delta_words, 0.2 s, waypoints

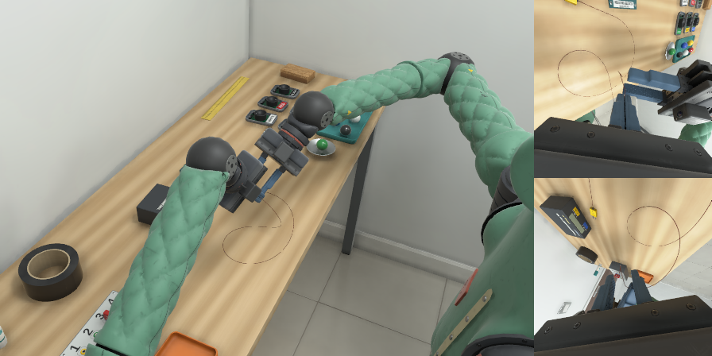R -3 690 849, -60 63 -50, 80 53 -29, 30. L 5 685 815, 39 77 50, 59 -63 50, 0. Camera 834, 2 62 79, 100 -4 0

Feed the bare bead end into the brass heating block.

R right 11 up 13 away 12 L left 1 down 1 away 1 open 3
